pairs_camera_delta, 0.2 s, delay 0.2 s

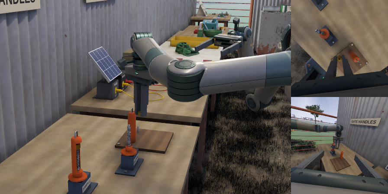R 281 -202 1678, -70 39 -60, -70 -22 68, 128. L -18 56 1419, -2 96 29, -70 -22 67, 20. Base. Camera 627, 2 -96 -29

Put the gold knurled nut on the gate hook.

R: position x=+0 y=+0 z=+0 | L: position x=-27 y=-4 z=-104 rotation rx=+0.3 ry=-18.1 rz=-5.9 grip=-8 | base forward=+0 left=+0 turn_left=+0.0
